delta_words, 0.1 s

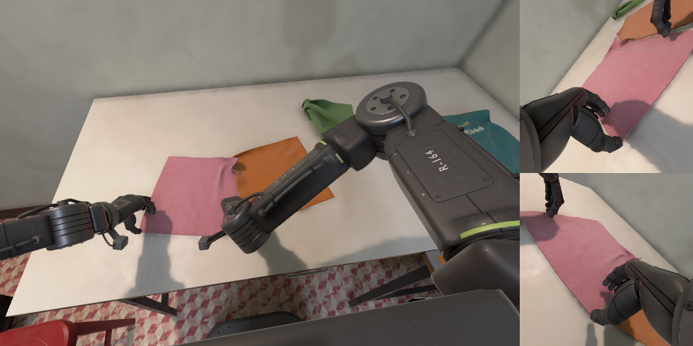R -75 567 251, -8 100 -2, -28 0 96, 44, tips 13 11 105, 17 67 105, 3 68 105, -11 69 102, -23 70 92. L -294 568 257, 0 100 0, -28 0 -96, 44, tips 13 -11 105, 18 -67 106, 3 -68 105, -11 -69 102, -23 -69 92. Base. Head -9 54. Camera 1398, 0 81 58, 100 0 0

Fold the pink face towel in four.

R right 1 down 11 near 3 open 1t500500500i500500500m500500500r500500500l500500500 L right 2 down 11 near 2 cw 1 close 1t500500500i500500500m500500500r500500500l500499500
